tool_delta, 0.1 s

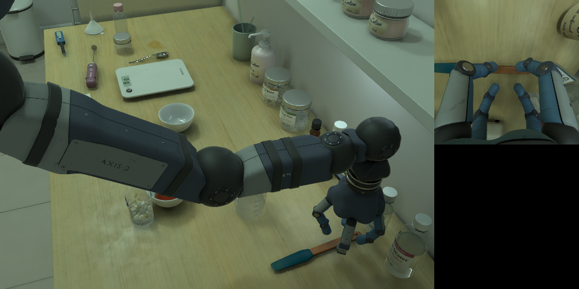R 257 688 509, 0 100 0, 94 0 -34, 48, tips 0 -32 147, 33 0 146, 0 32 146, -32 0 147. Base. Camera 723, 0 66 75, 100 0 0

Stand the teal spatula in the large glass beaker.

R499499515500500500501t500500500i500500500m500500500r500500500 B500500500
